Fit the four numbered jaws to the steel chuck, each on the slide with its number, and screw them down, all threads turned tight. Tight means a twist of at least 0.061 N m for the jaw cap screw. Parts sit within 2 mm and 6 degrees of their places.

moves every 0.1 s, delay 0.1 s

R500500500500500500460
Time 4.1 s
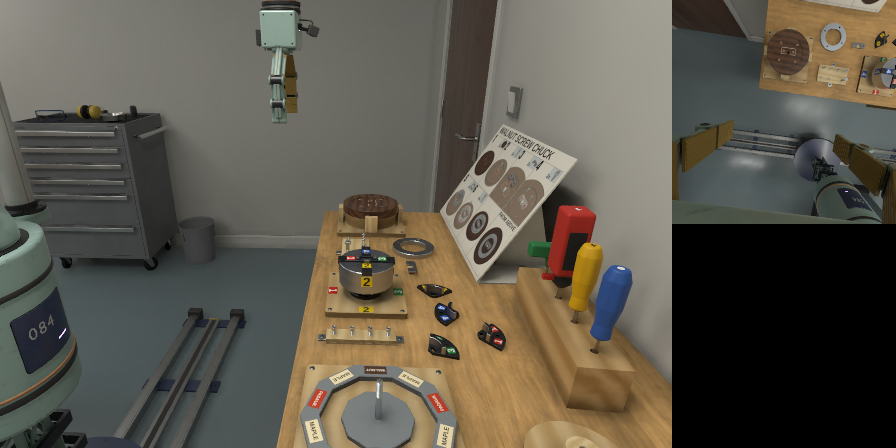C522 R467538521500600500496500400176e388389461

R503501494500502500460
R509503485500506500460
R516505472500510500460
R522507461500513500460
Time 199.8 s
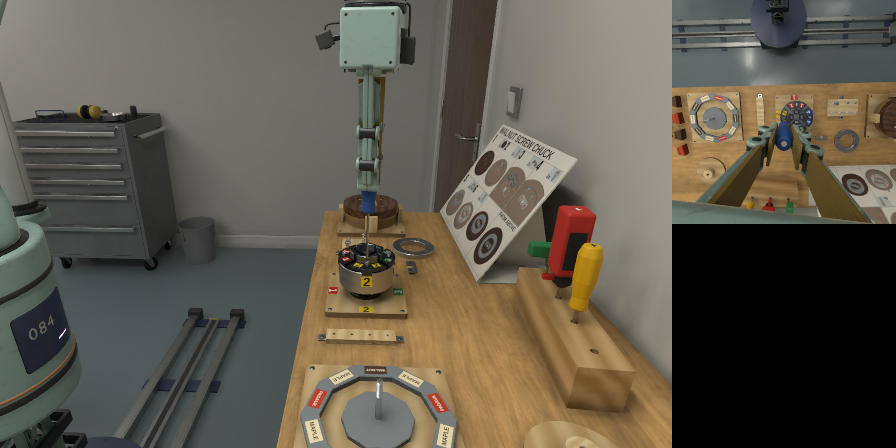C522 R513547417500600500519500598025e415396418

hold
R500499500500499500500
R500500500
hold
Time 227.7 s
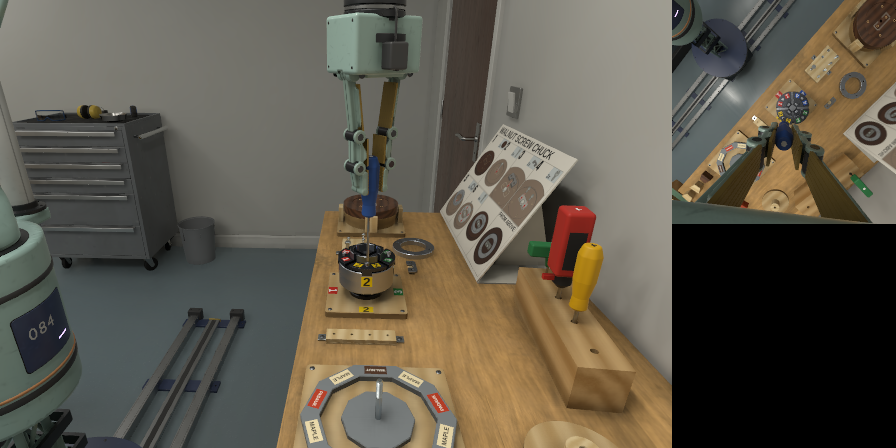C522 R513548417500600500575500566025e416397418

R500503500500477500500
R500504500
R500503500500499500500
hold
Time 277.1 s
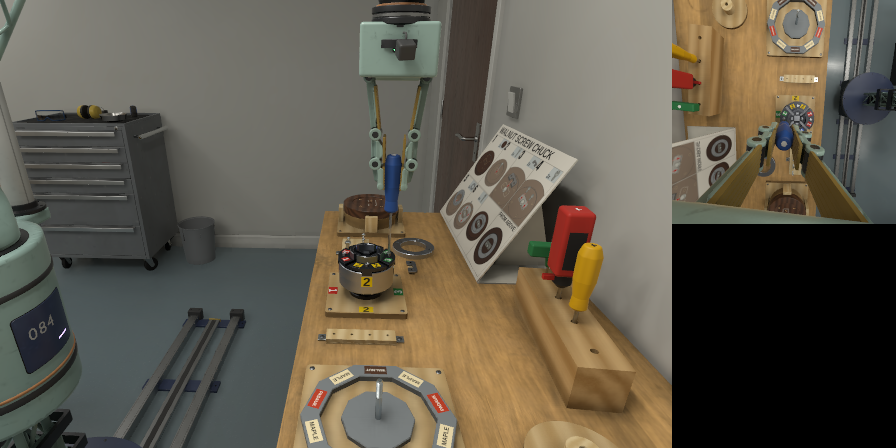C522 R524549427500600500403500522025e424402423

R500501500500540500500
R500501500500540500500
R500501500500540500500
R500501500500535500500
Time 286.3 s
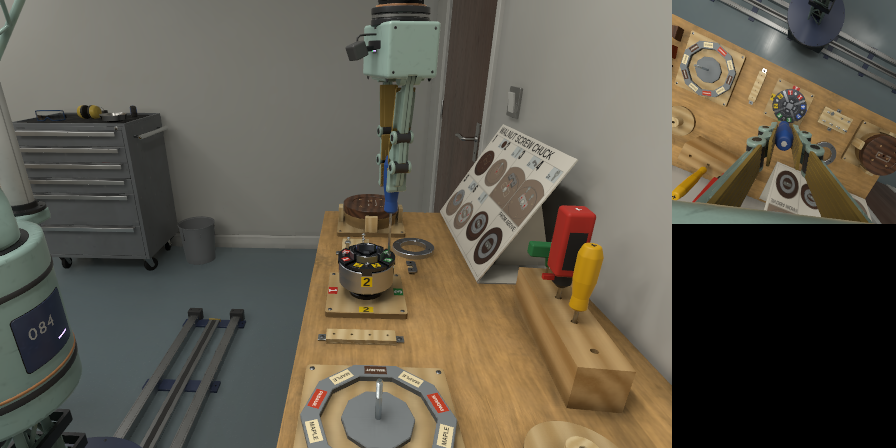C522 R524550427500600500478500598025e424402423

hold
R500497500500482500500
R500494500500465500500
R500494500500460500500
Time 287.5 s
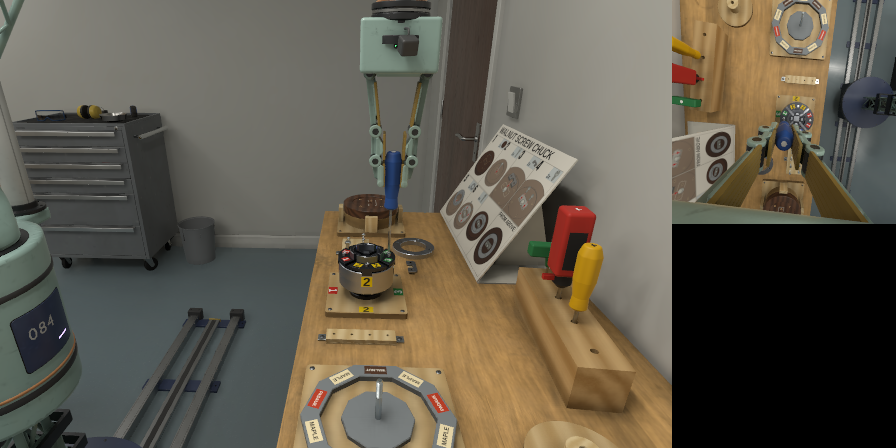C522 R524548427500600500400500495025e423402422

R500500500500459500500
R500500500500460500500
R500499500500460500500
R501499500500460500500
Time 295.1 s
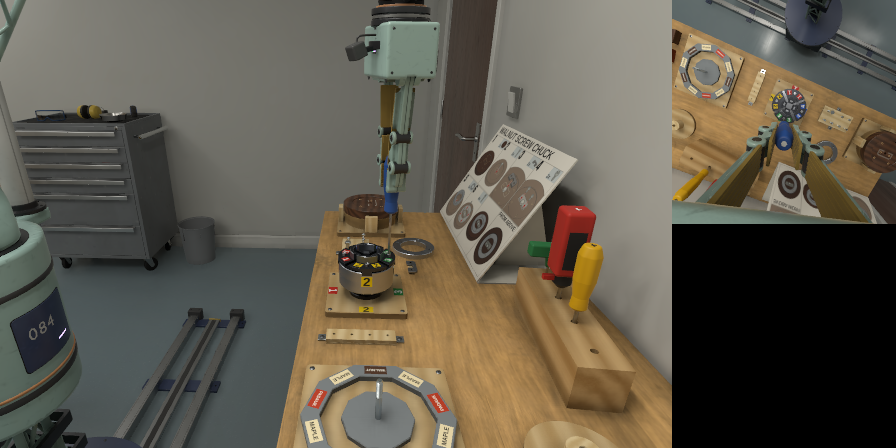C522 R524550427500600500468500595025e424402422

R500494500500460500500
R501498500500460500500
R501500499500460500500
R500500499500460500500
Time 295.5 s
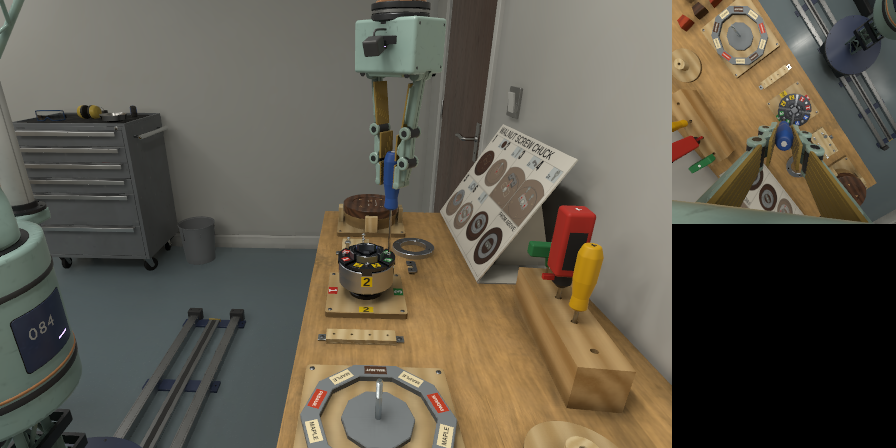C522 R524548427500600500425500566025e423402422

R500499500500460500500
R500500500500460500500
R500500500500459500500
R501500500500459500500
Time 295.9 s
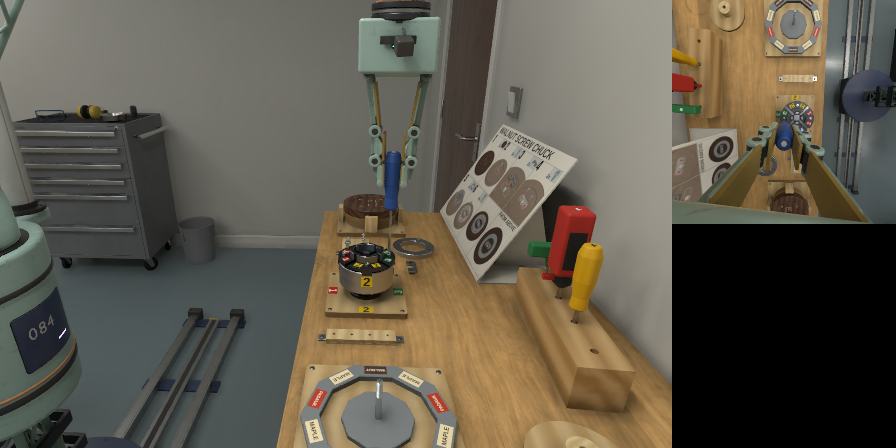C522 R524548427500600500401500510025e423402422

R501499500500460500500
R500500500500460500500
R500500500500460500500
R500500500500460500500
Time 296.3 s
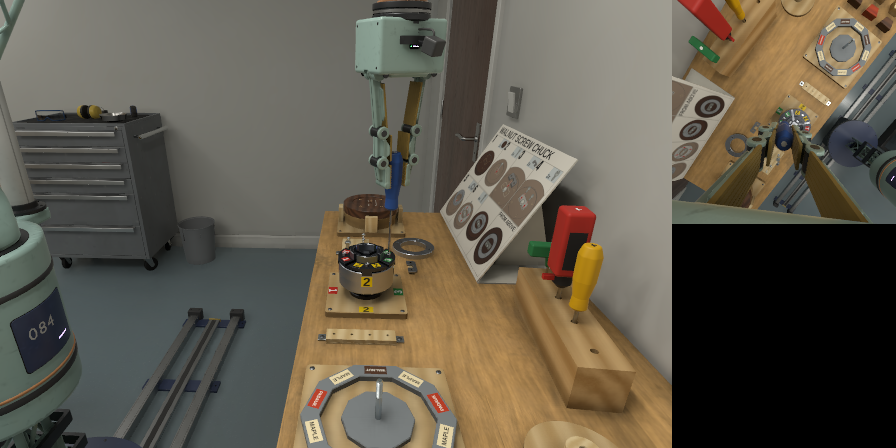C522 R524548427500600500413500451025e424402422

R500500500500460500500
R500500500500459500500
R501499500500459500500
R501499501499460500500
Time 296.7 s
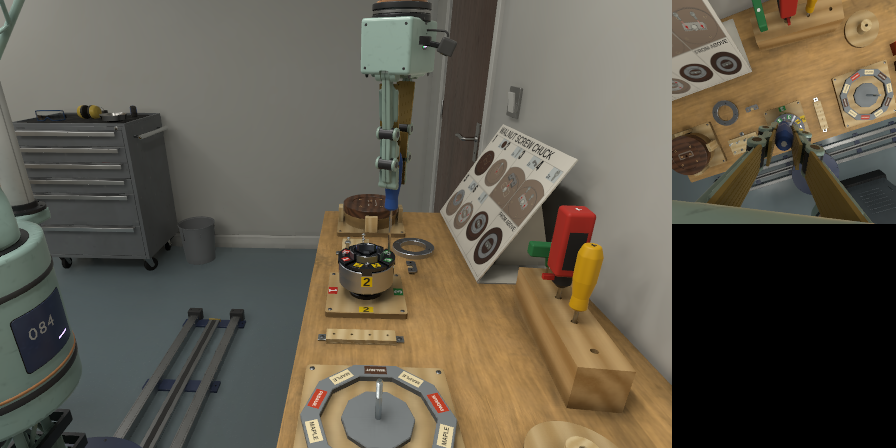C522 R524548427500600500465500406025e424402422

R500500501500460500500
R499500500500459500500
R500500499500460500500
R500500500500460500500
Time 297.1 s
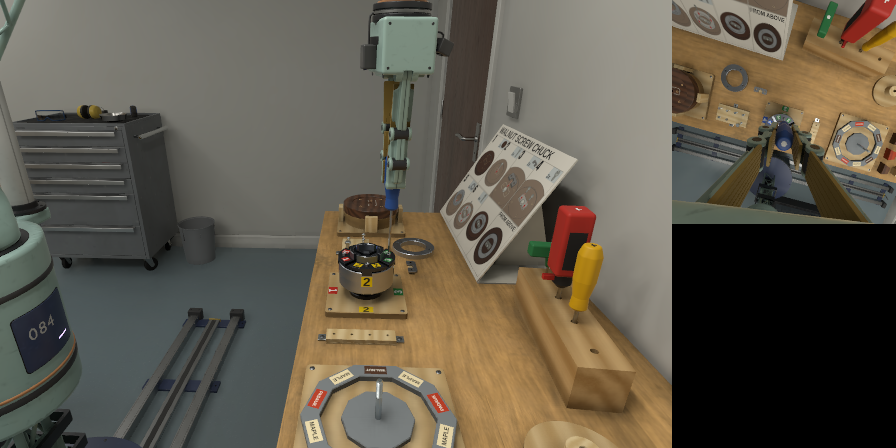C522 R524548427500600500518500402025e424402423

R500500501500460500500
R500500501500460500500
R500499500500460500500
R500500500500459500500
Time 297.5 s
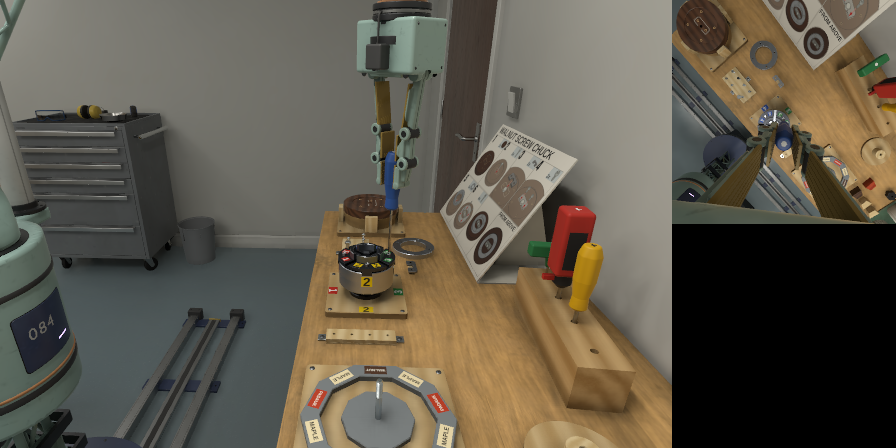C522 R524548427500600500576500435025e424402423

R500500500500459500500
R500500500500460500500
R499499500500460500500
R499499500500460500500
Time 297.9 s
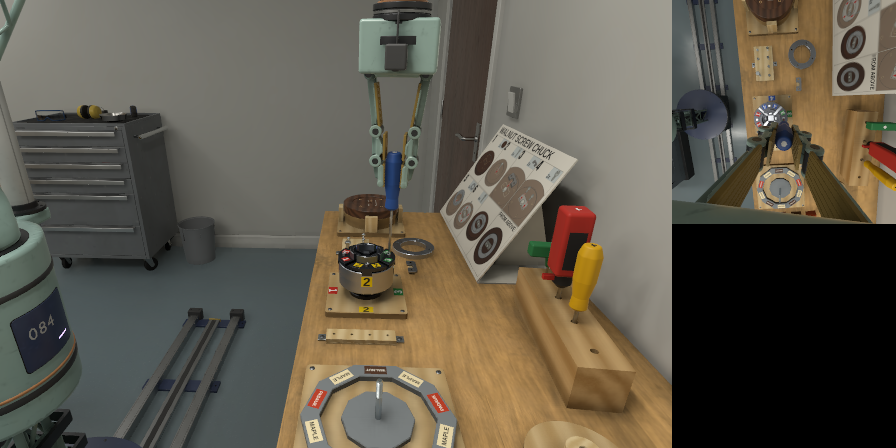C522 R524548427500600500600500491025e424402423

R500500500500459500500
R500500500500460500500
R500500500500460500500
R499500500500459500500
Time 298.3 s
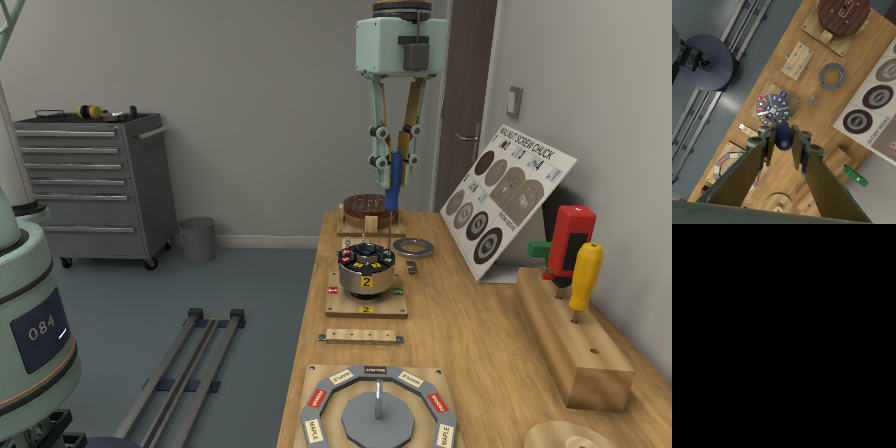C522 R524548427500600500590500544025e424402423

R500501500500459500500
R500502500500463500500
R500503500500477500500
R500504500
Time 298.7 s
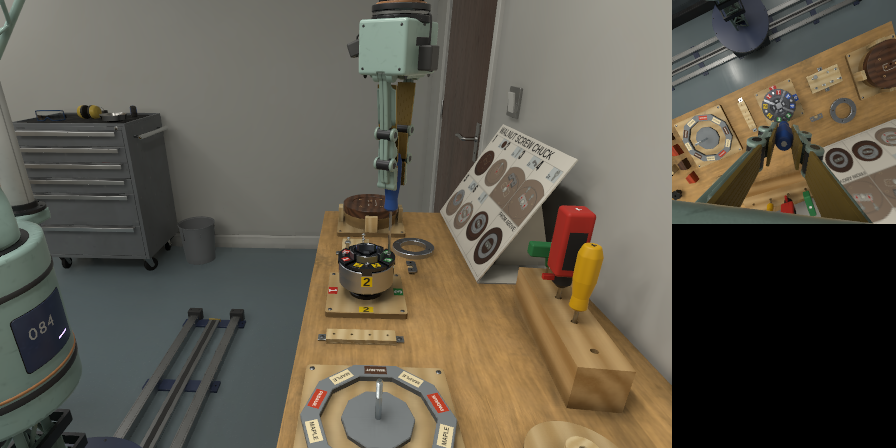C522 R524549427500600500550500586025e424402423

R500503500500499500500
R500501500
hold
hold
R500501500500517500500
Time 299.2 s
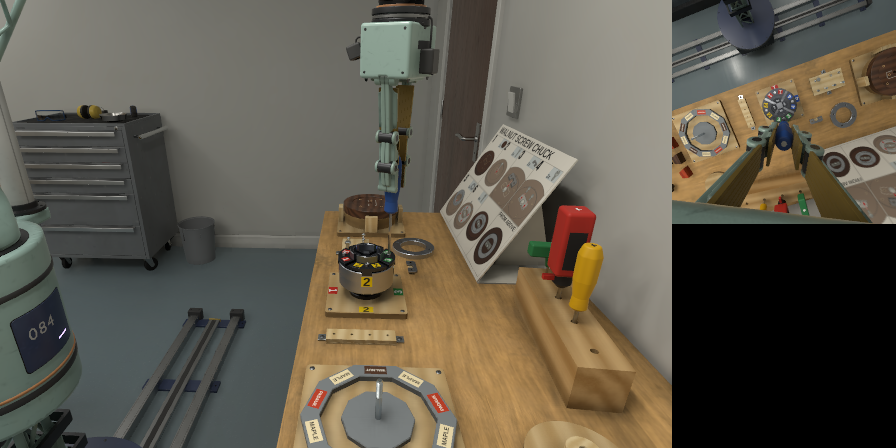C522 R524550427500600500550500587025e424402423

R500501500500534500500
R500501500500540500500
R500501500500540500500
R500501500500541500500
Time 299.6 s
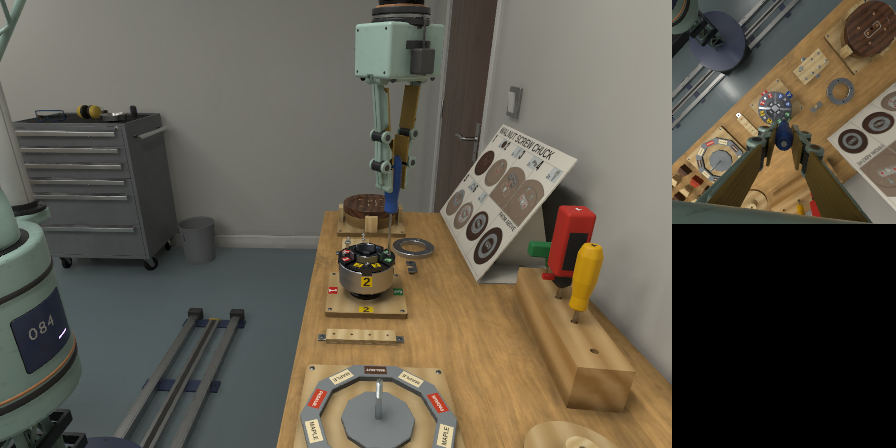C522 R524550427500600500588500547025e424402423

R500501500500541500500
R501501500500541500500
R501501500500540500500
R501501500500540500500
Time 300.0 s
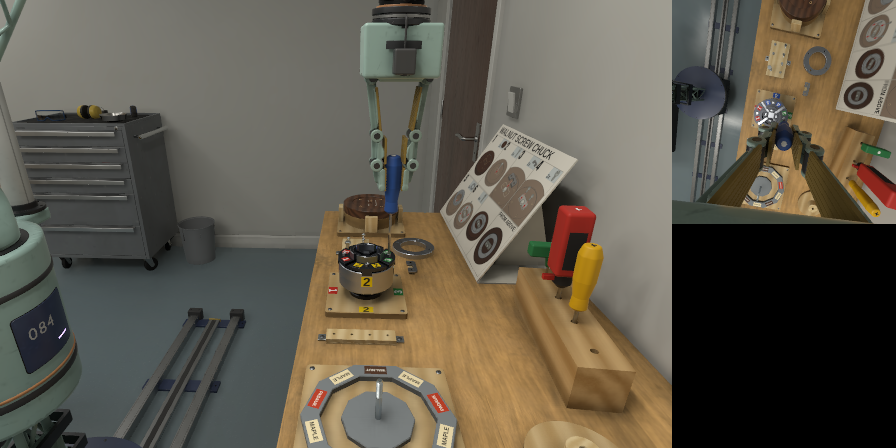C522 R524550427500600500599500487025e425403423

R500501500500541499500
R500501500500540499500
R500501500500540500500
R501501500500541500500
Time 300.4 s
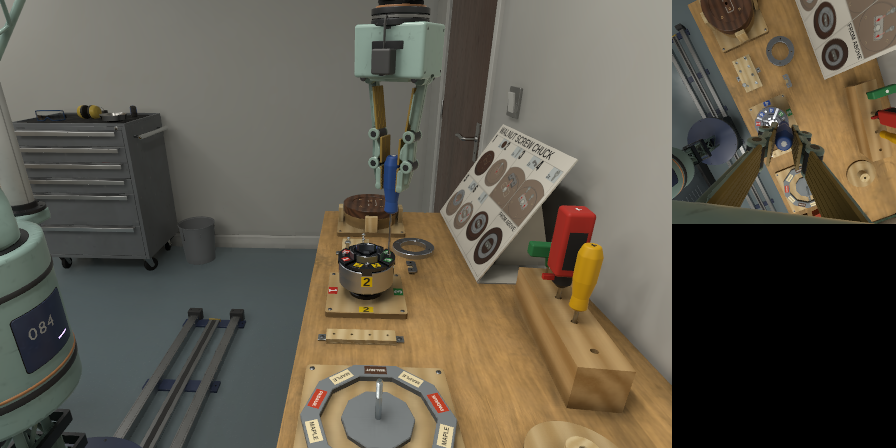C522 R524550427500600500574500432025e424402423

R500501500500541500500
R500501500500540500500
R500501499500540500500
R500501499500541500500
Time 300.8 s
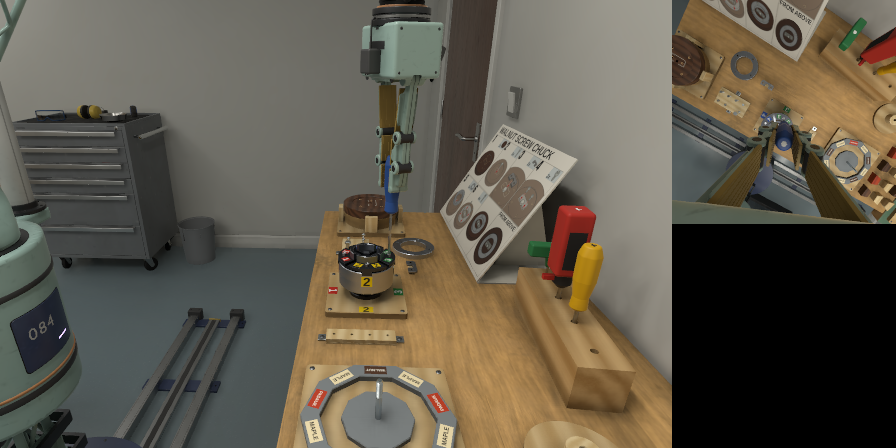C522 R524550427500600500528500404025e424402423

R500501499500541500500
R500501500500540500500
R500501500500540500500
R500501500500540500500
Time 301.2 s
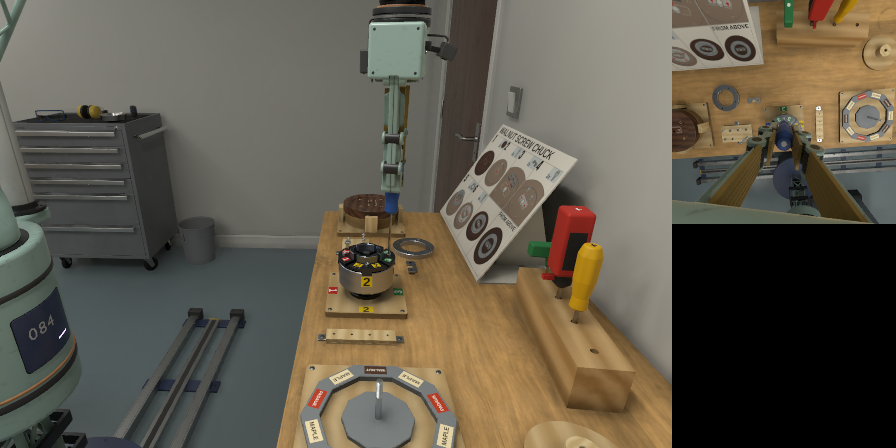C522 R524550427500600500467500405025e424402422

R500501500500540500500
R500501500500541500500
R500501500500541500500
R500501500500540500500
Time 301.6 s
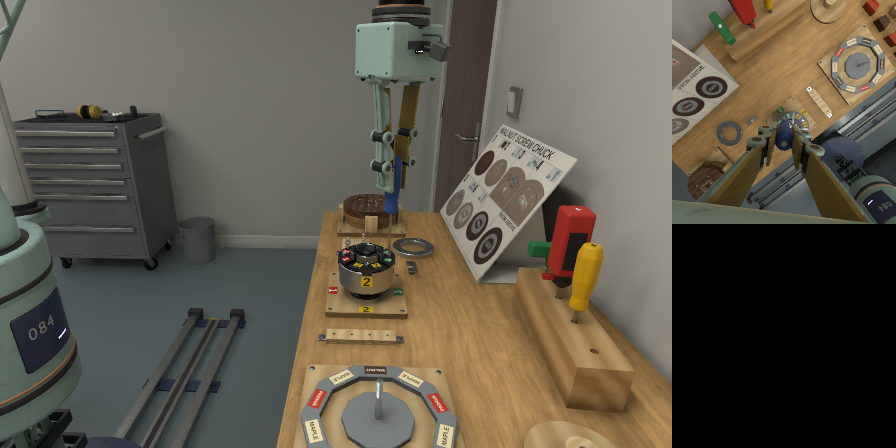C522 R524550427500600500414500448025e424402422

R500501500500540500500
R500501500500541500500
R500501500500541500500
R500501500500540500500
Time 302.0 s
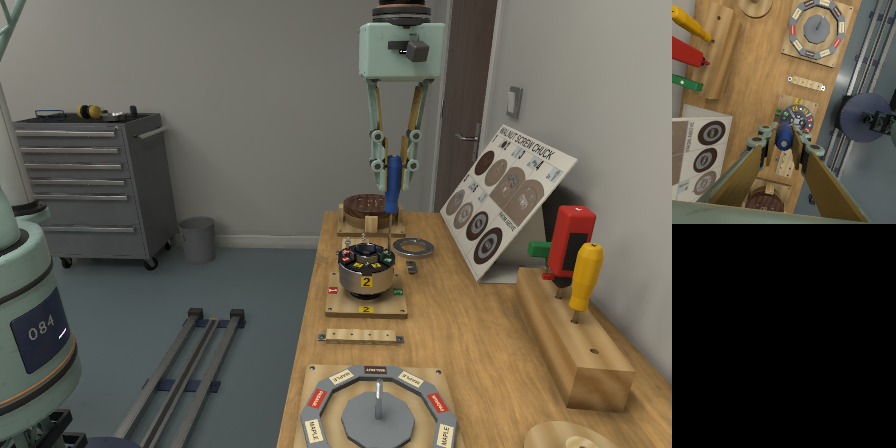C522 R524550427500600500400500508025e425402423

R499501500500540500500
R500501500500541500500
R500501500500541500500
R500501500500540500500
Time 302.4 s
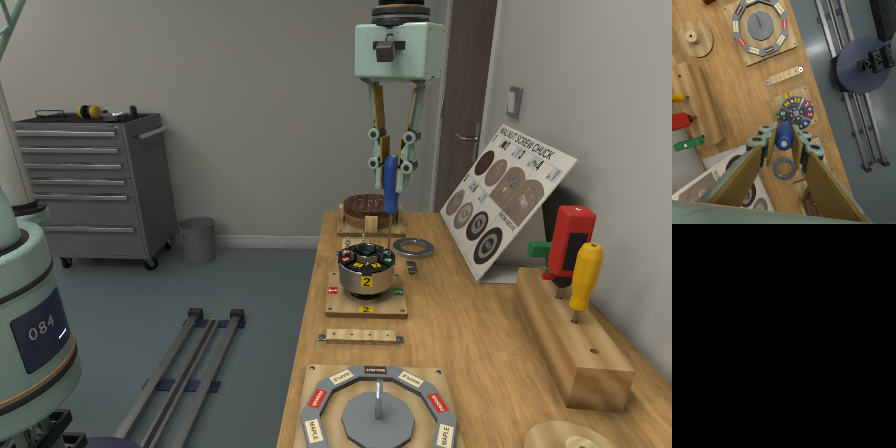C522 R524550427500600500423500564025e424402422

R500501500500539500500
R500501500500535500500
R500501500500529500500
R500501500500521500500
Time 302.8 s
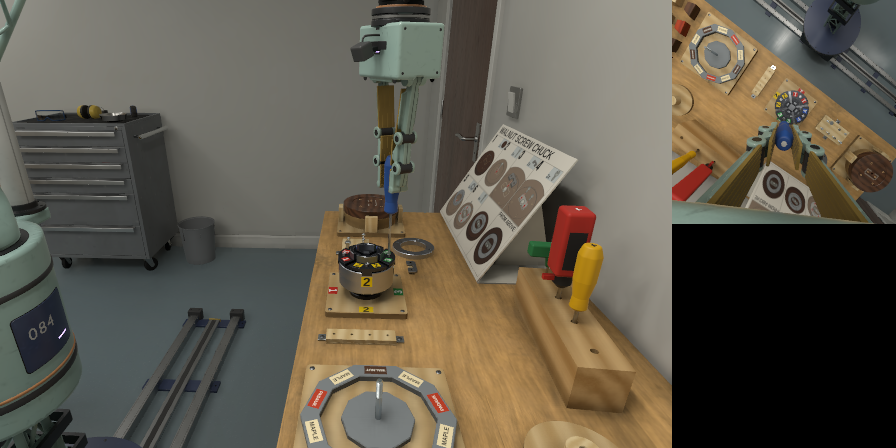C522 R524550427500600500465500594025e424402422

R500501500500515500500
R500501500500508500500
hold
hold
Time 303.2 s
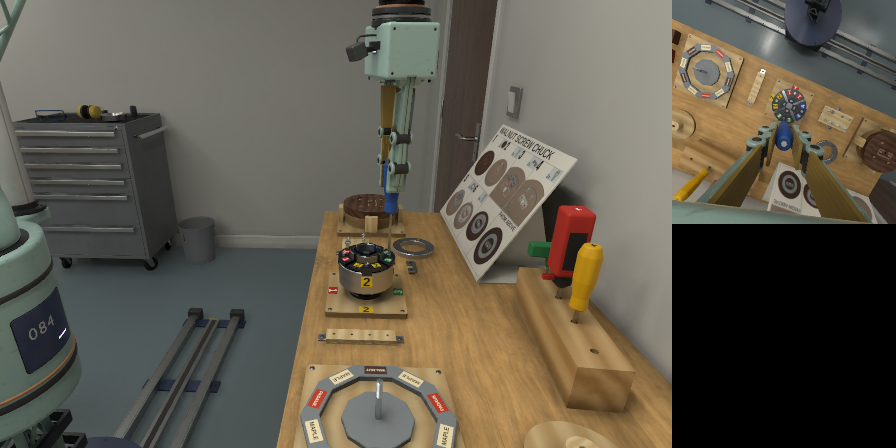C522 R524550427500600500478500598025e424402422

R500501500500494500500
R500500500500486500500
R500498500500477500500
R500493500500473500500
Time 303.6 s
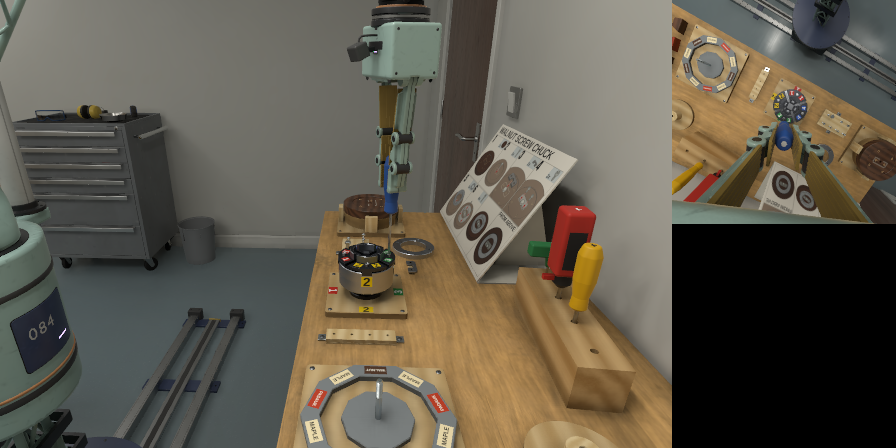C522 R524550427500600500465500594025e424402422

R503486498500478500500
R506482494500483500500
R512485488500477500500
R516489484500468500500
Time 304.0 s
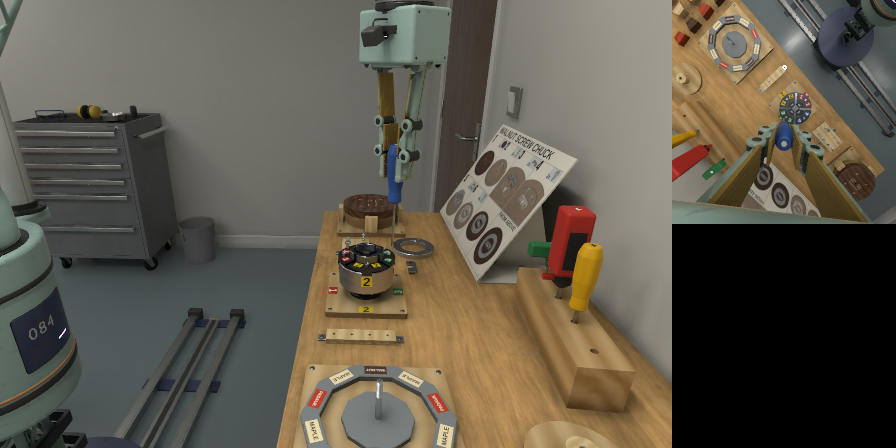C522 R527543424500600500431500573025e423402421

R520491481500464500500
R520492481500464500500
R520496481499464499500
R520499480499463499500
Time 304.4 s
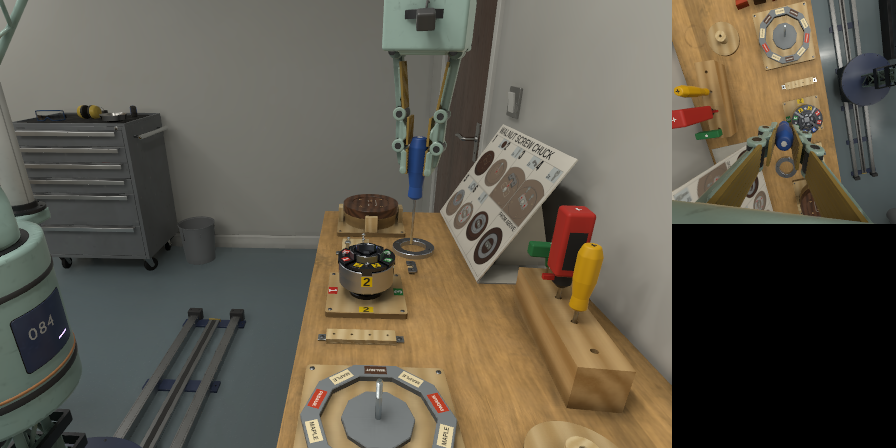C522 R535540416499600501404499526025e429405417

R520499480499463499500
R520500481500464499500
R521501480500463499500
R522501479500462499500
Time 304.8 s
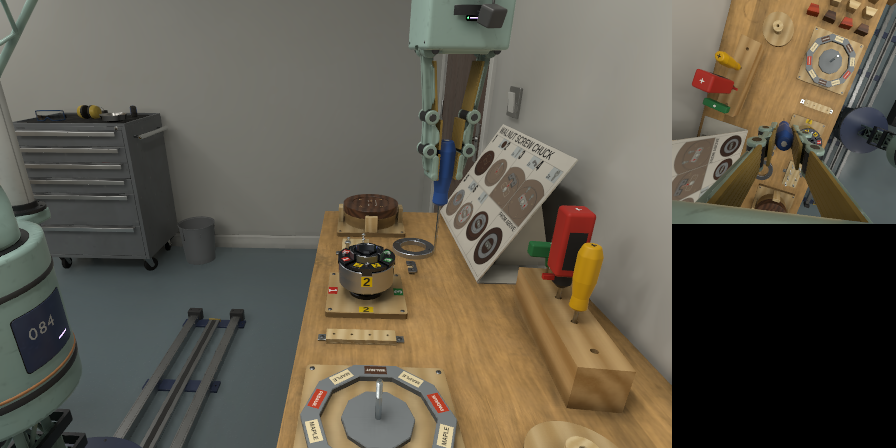C522 R544540408499600501404500471025e435411413

R522502479499462499500
R521502479499462499500
R521501480499461499500
R522501480500461499500
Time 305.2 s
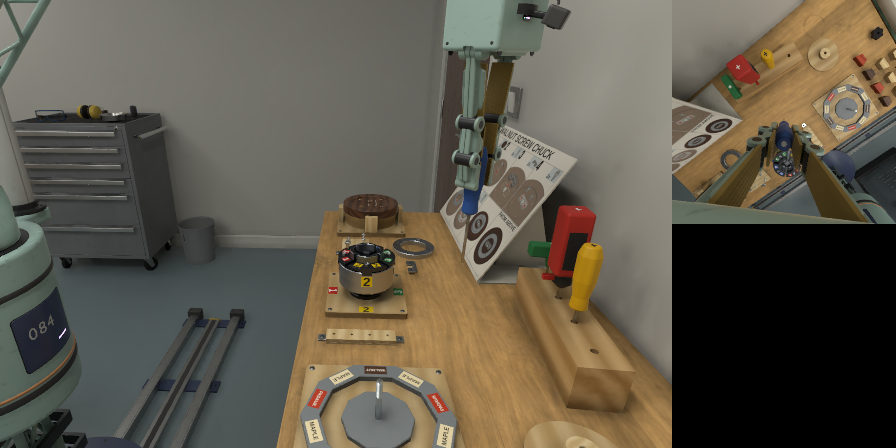C522 R552541399499600500431500427025e441416409

R521502479500462499500
R521502478500462499500
R521501480500462499500
R522501480499462498500
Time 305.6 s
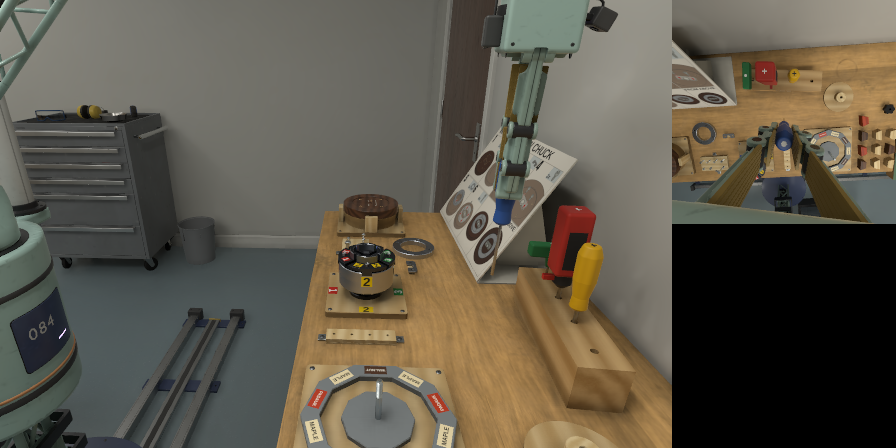C522 R563541389499600501490501400025e450426403

R522502479499461498500
R521501479499461499500
R522502479500462499500
R522502479500462499500
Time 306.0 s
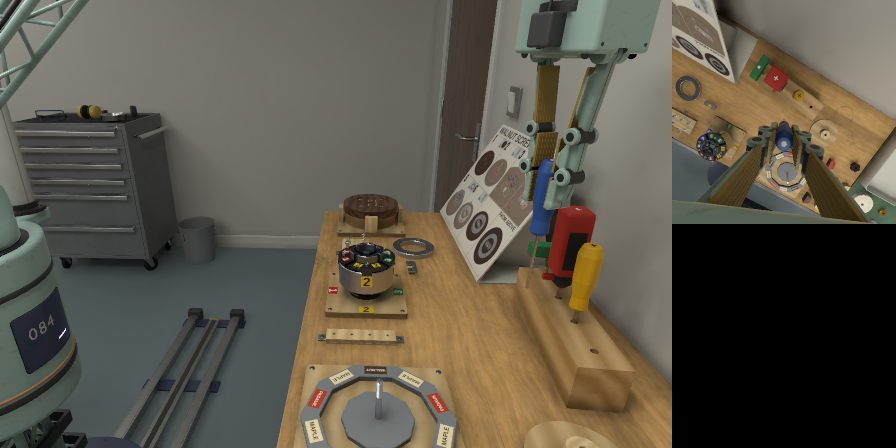C522 R571541381499600500541501409025e456432400

R522502479500462499500
R521501479499461499500
R522502479499461499500
R521502480500462499500
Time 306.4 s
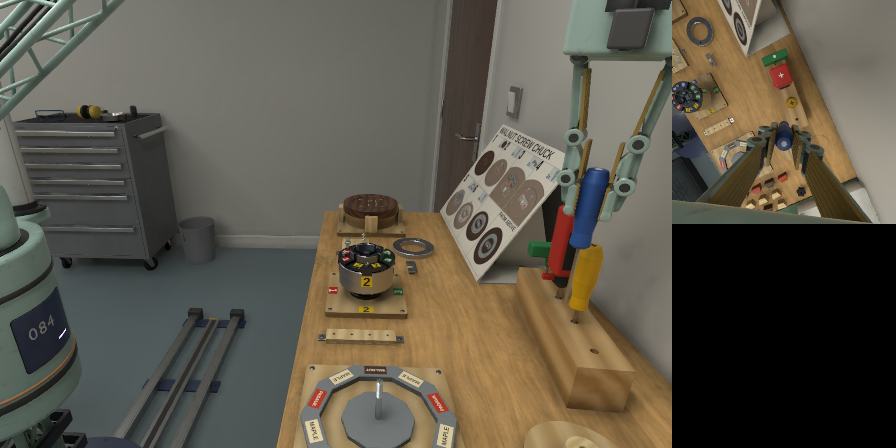C522 R580542372499600500584501446025e464444394

R519504482500467499500
R514506487500476499500
R508505493499486499500
R503503497499494499500
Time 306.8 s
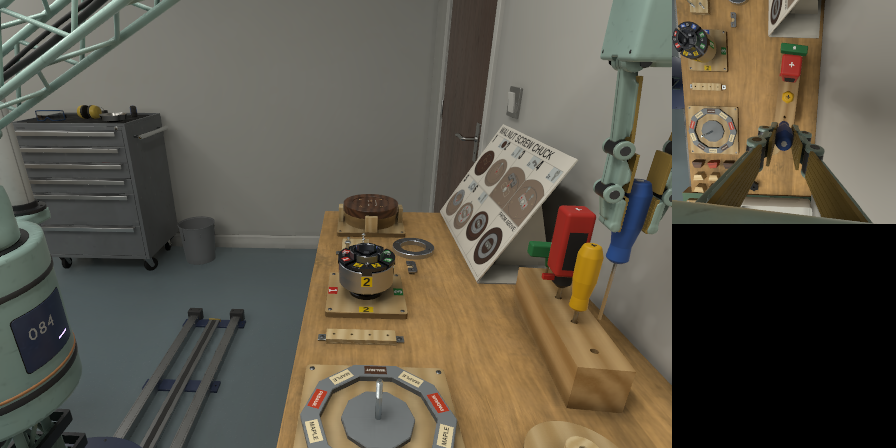C522 R587544365499600501599501489025e472459389

hold
hold
hold
hold
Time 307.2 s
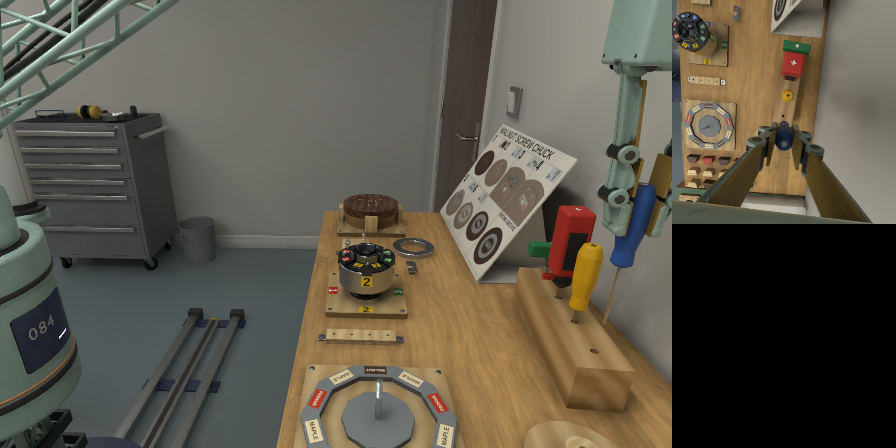C522 R587544365500600500600500490025e472458389

hold
R500509500
R500519500
R500524500
R499522500
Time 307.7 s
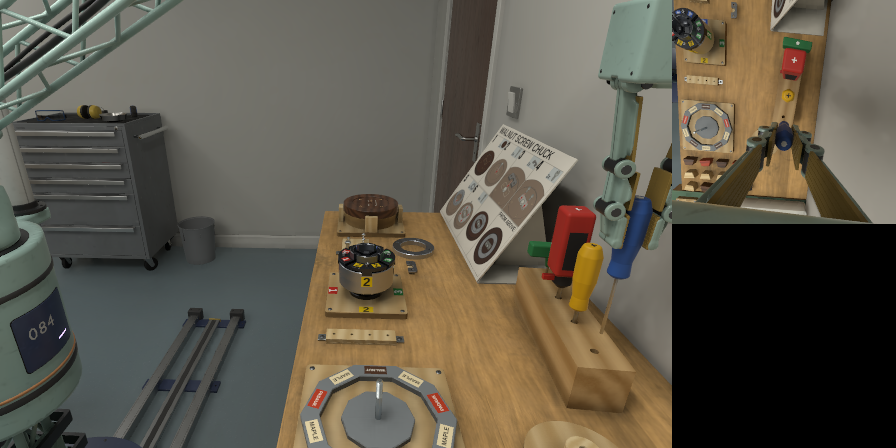C522 R587551365500600500600500490025e472459389

R500517500
R500515500
R500516500
R500520500
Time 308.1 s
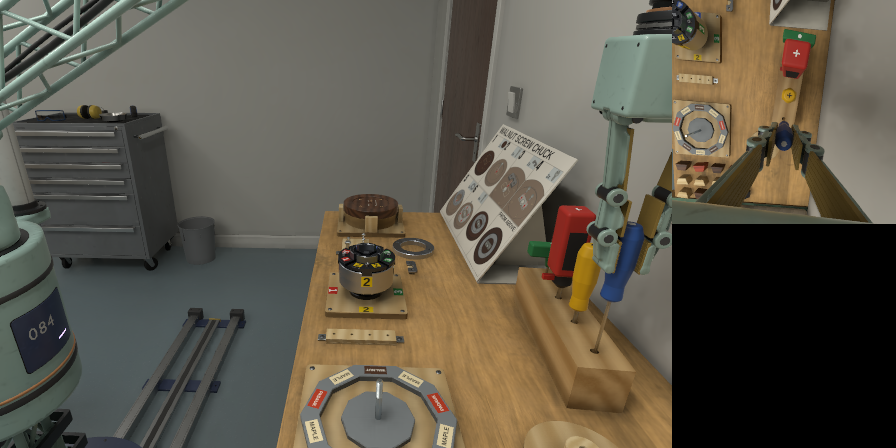C522 R587557365500600500600500490025e472460389

R500523500
R500524500
R500523500
R500520500
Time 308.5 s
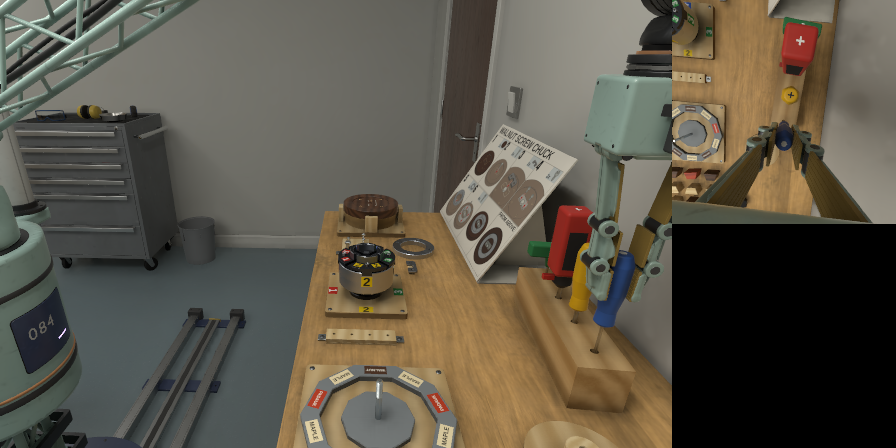C522 R587569365500600500600500490025e474462389

R500510500
hold
hold
R500500500500500500522
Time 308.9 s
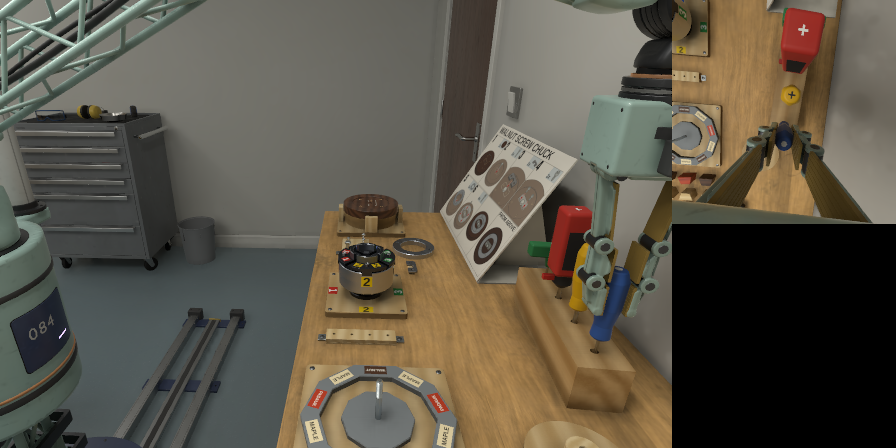C522 R587571365500600500600500490025e474463389

hold
hold
R500499500
hold
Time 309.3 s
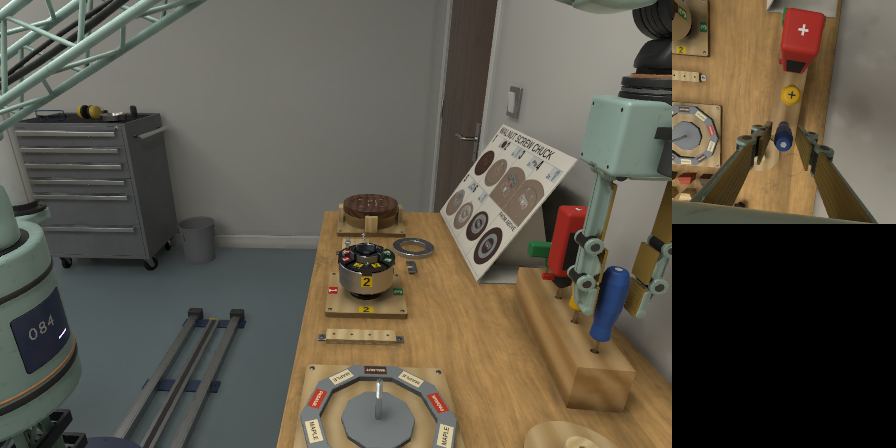C522 R587571365500600500600500490048e474463389

hold
R500498500
R500490500
R500479500
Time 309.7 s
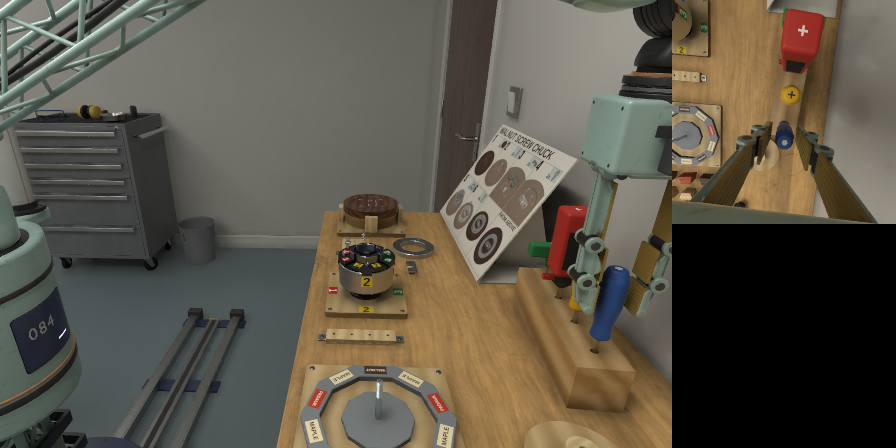C522 R587571365500600500600500490048e474463389

R500470500
R500467500
R499466501
R496465501500500500532
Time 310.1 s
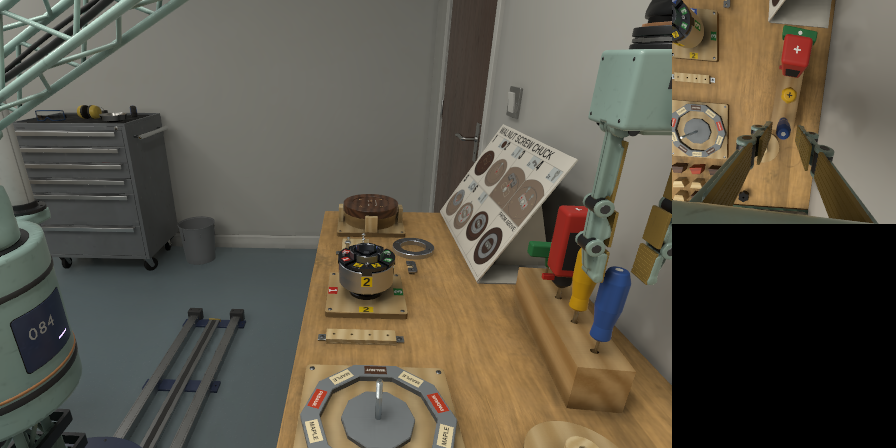C522 R587556365500600500600500490048e472459389

R488466503
R479468504
R478475504
R482482503
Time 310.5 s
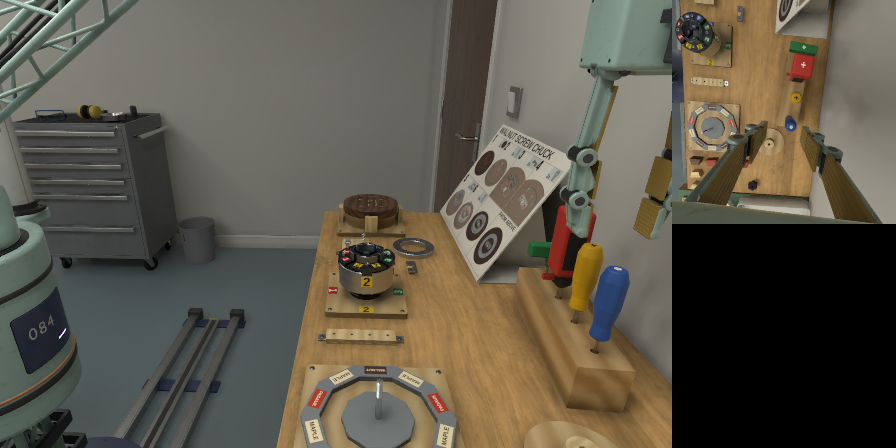C522 R581543366501600500599499490073e467449390

R490492502
hold
hold
R500500500
